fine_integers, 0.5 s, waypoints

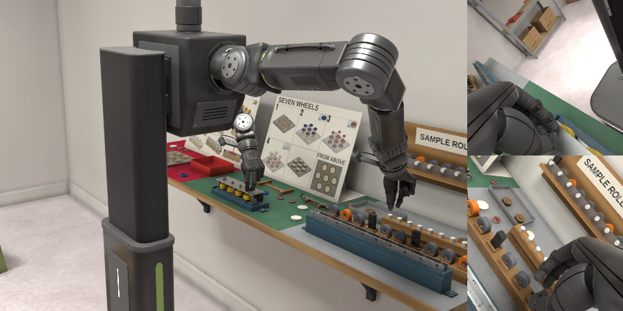R 400 -380 151, 0 0 -100, 96 29 0, 16, tips 12 25 104, 20 54 105, 5 54 106, -8 33 55, -18 33 50. L 345 131 66, 1 2 -100, 34 94 2, 1, tips 13 -31 104, 20 -44 105, 5 -46 105, -8 -34 49, -18 -34 44. Base. Camera -705 -1219 640, 57 78 -27, 81 -59 1
40003,-38015,15130,18693,25223,-10,1630,1229,2501,10432,2014,5374,10535,501,5408,10570,-830,3346,5540,-1797,3312,5018,34539,13058,6561,5462,30890,276,137,1311,-3128,10392,2037,-4437,10516,464,-4613,10491,-826,-3356,4911,-1799,-3362,4430,0,0,0

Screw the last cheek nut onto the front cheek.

40134,-37945,15111,18694,25234,-26,1636,1233,2461,10435,2014,5380,10534,501,5415,10568,-834,3340,5531,-1778,3313,5031,34550,12985,6606,22658,21776,17,0,1243,-3884,10110,1909,-3993,10324,464,-4140,10285,-826,-3457,4787,-1778,-3404,4374,8,19,2
